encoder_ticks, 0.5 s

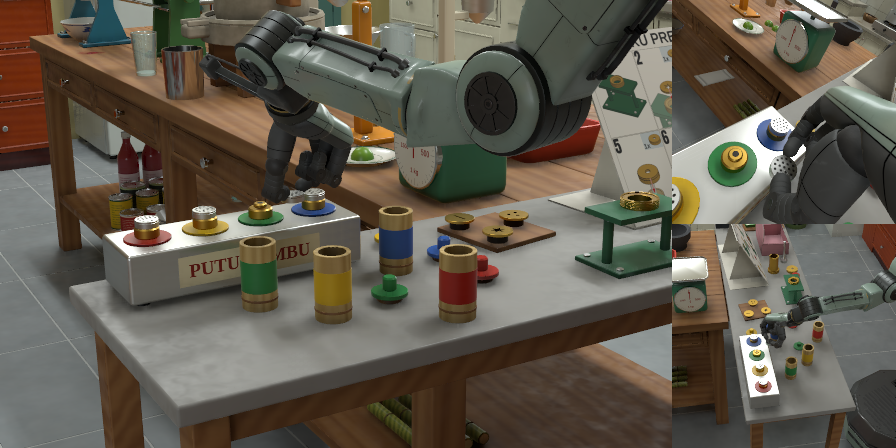R joints 5 30 68 -35 -79 87, 744 -163 111, 27 1 -96, 7 -100 0, 12, tips 22 34 129, 23 76 131, 8 53 78, -13 51 69. Torso joints 735. Camera -219 866 520, 62 -72 -30, -76 -65 -2
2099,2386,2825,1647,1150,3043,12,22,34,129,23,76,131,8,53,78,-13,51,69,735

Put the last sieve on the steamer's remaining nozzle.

2097,2515,2598,1644,1231,3062,0,22,40,127,24,69,128,8,53,77,-13,51,68,735
